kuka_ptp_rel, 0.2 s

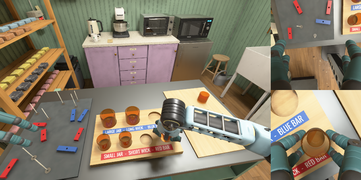R joints 62 44 -72 122 -127 101 6, 443 -155 59, 29 -14 -95, -43 -90 0, 36, tips 19 -26 130, 19 26 131, -19 26 131, -19 -27 131. L joints 152 92 -114 136 -72 109 -43, 322 321 266, 21 0 -98, 0 -100 0, 112, tips 19 66 131, 19 -66 131, -19 -66 131, -19 66 131. Torso joints 716. Base. Camera 139 -2 548, 78 -3 -62, -4 -100 0

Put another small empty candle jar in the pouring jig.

R: PTP_REL {A1 -0.07, A2 0.06, A3 -0.05, A4 -0.01, A5 -0.08, A6 -0.10, A7 -0.02}
R: GRIP(24.0)
R: SET_thumb({thumb_x 0.8, thumb_y -17.3, thumb_z 4.6})
R: SET_index({index_x 0.0, index_y 29.1, index_z 12.0})
R: SET_middle({middle_x 0.0, middle_y 29.2, middle_z 12.0})
R: SET_ring({ring_x 0.0, ring_y -30.3, ring_z 12.0})
